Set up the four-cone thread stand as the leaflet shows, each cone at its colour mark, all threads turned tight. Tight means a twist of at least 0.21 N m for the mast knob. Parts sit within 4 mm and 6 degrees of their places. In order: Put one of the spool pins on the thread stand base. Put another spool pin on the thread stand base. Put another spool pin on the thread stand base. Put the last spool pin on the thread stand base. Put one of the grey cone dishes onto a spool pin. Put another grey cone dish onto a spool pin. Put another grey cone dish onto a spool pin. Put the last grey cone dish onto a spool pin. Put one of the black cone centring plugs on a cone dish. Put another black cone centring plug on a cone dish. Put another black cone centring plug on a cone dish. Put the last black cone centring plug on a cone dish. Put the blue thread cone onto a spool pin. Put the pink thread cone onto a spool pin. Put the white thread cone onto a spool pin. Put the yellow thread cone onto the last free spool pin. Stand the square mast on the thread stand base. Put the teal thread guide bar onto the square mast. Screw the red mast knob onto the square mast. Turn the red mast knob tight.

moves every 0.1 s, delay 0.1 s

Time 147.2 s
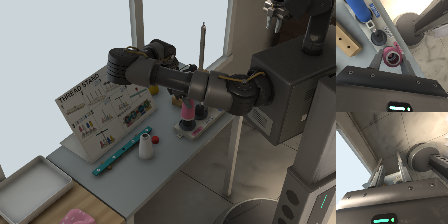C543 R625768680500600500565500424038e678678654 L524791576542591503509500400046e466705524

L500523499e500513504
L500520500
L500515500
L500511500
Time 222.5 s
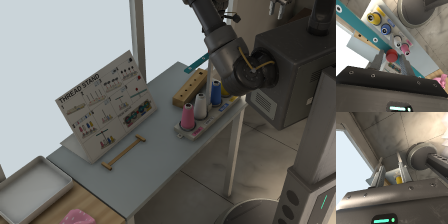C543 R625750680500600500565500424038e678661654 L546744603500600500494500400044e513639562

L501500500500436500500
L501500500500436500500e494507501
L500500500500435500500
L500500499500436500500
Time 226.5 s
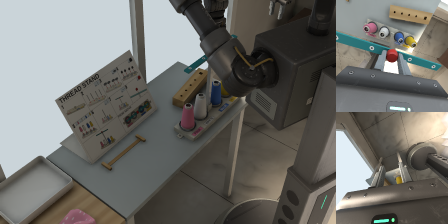C543 R625750679500600500565500424038e678661654 L546745603500600500566500575031e505649564

L500500499501564500500
L500500500501564500500e506491498
L500500501500565500500
L500500500500565500500
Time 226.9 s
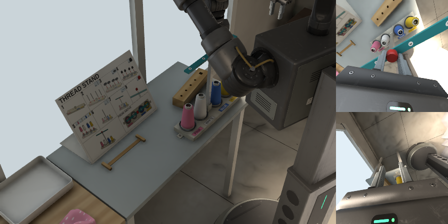C543 R625750679500600500565500424038e678661654 L546745603500600500600500496031e507646563

L500500500501565500500e506492498
L500500500501564500500
L500500500500565500500
L500500500500564500500e507493498
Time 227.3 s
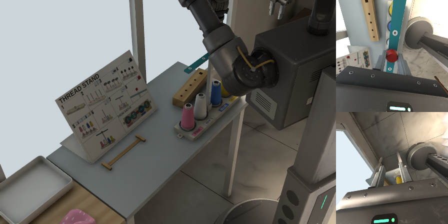C543 R625750679500600500565500424038e678661654 L546745603500600500561500420031e510642563

L500500500500565500500
L500500500500564500500
L500500500500565500500e508492499
L500500500500564500500
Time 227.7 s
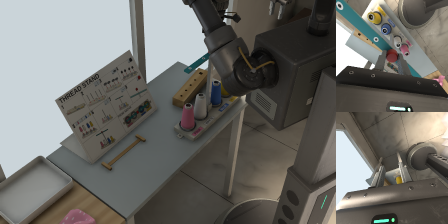C543 R625750680500600500565500424038e678661654 L546745603500600500476500403031e513640562

L500500500500558500500
L500500500500548500500
L500500500500532500500
L500500500500516500500
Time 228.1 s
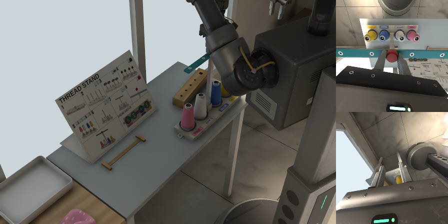C543 R625750679500600500565500424038e678661654 L546745603500600500417500444031e515637562

hold
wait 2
L500500500500500500513
hold
hold
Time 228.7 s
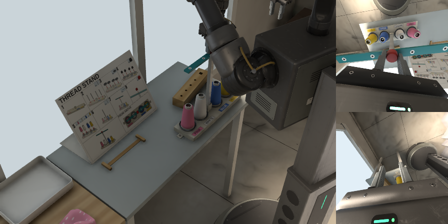C543 R625750679500600500565500424038e678661654 L546745603500600500413499451031e516637562

hold
hold
hold
L500500499500493500500e501498499
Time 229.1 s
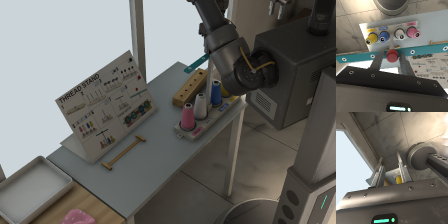C543 R625750680500600500565500424038e678661654 L546745604500600500413499451044e516637562

L500500499500480500500
L500500500500465500500
L500500500500452500500
L500500500500443500500e493505500
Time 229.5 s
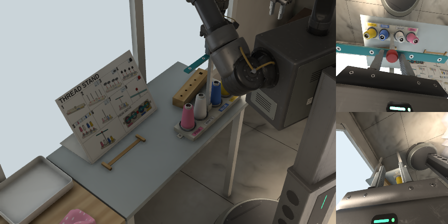C543 R625750679500600500565500424038e678661654 L546745603500600500433499426044e515637562

L500500500501439500500
L500500500500439500500
L500500499500440500500
L500500499500439500500e494506501
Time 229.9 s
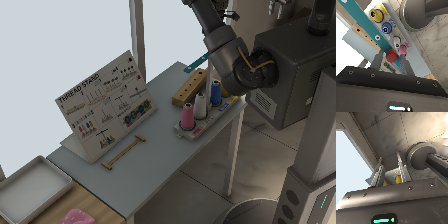C543 R625750680500600500565500424038e678661654 L546745603500600500499500400044e512640562

L500500500500439500500
L500499500500439500500
L500499500500440500500e494506501
L500500500500440500500
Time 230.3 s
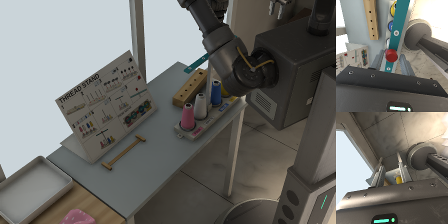C543 R625750680500600500565500424038e678661654 L546745603500600500580500440044e510643563

L500500500500439500500
L500500500500439500500e495507501
L500500500500440500500
L500500500500440500500
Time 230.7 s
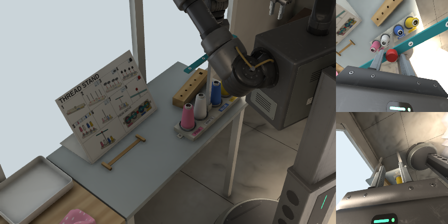C543 R625750680500600500565500424038e678661654 L546745603500600500598500519044e507646563

L500500500500439500500e495506501
L500500499500439500500
L500500499500439500500
L500500500500445500500
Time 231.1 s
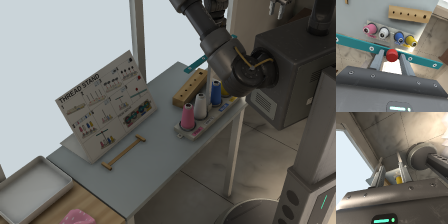C543 R625750680500600500565500424038e678661654 L546745603500600500552500585044e505649564

L500500500500455500500e498504501
L500500500500470500478
L500500500500485500500
hold
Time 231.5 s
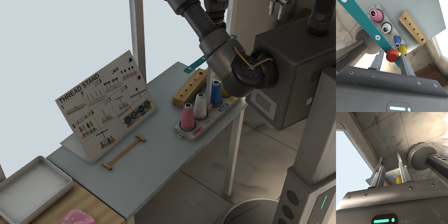C543 R625750680500600500565500424038e678661654 L546745603500600500500500600035e504651564

hold
hold
hold
L500500499500507500500
L500500499500519500500
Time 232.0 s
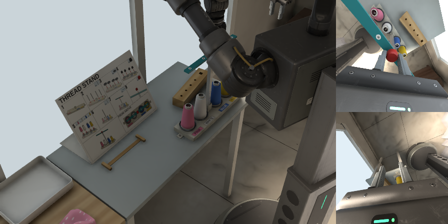C543 R625750680500600500565500424038e678661654 L546745603500600500498500600031e504651564

L500500500500534500500
L500500500500548500500e505493499
L500500500500557500500
L500500499500559500500
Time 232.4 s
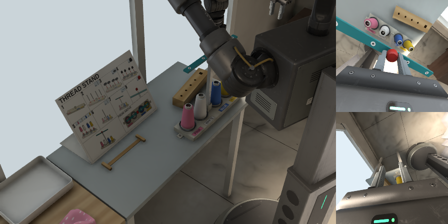C543 R625750679500600500565500424038e678661654 L546745603500600500548500588031e505650564

L500500500500560500500
L500500500500560500500e507492499
L500500500500559500500
L500500499500560500500
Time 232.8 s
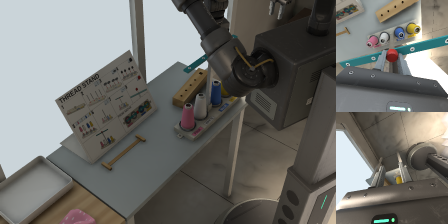C543 R625750679500600500565500424038e678661654 L546745603500600500597500525031e507647563

L500500500500560500500
L500500500500560500500e507491499
L500500500500560500500
L500500500501560500500
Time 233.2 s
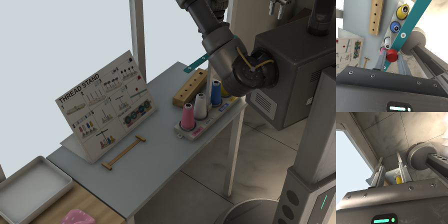C543 R625750680500600500565500424038e678661654 L546745603500600499584500446031e509644563

L500500500501559500500
L500500500500560500500e507492498
L500500500500560500500
L500500500500561500500
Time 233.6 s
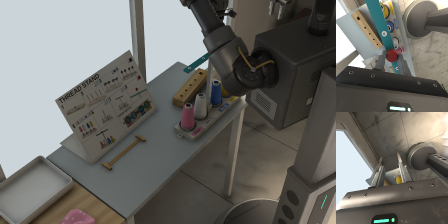C543 R625750679500600500565500424038e678661654 L546745603500600499519499402031e511641562

L501500500500556500500e507493499
L500500499500546500500
L500500499500531500500
L500500500500515500500
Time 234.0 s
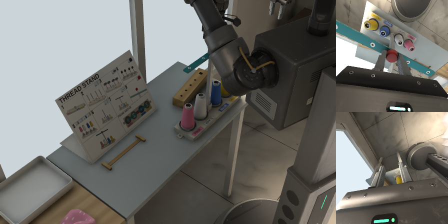C543 R625750679500600500565500424038e678661654 L546745603500600500452500412030e514639562

L500500500500505500500
hold
hold
L500500500500502500520
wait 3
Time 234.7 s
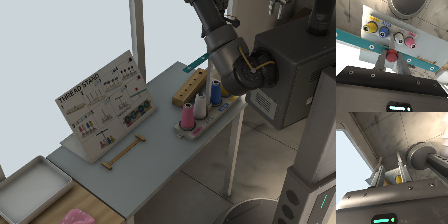C543 R625750679500600500565500424038e678661654 L546745603500600500446500416030e514638562

hold
hold
hold
L500500499500500500500
L500497499
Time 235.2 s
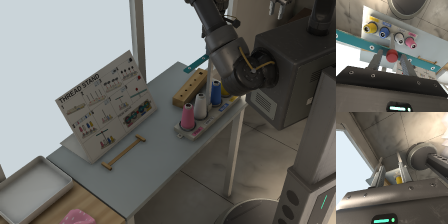C543 R625750680500600500565500424038e678661654 L546745603500600500445500416050e514638562

L500490500
L500482498
L501473495
L502471486
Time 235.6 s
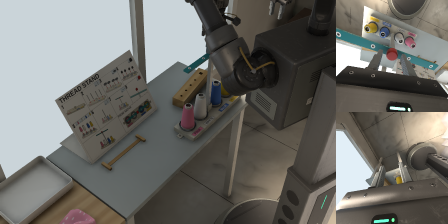C543 R625750680500600500565500424038e678661654 L546741603500600500445500416050e514636560

L503474473e497479473
L503479462e494479469
L505481455e492480466
L505483457e492483467
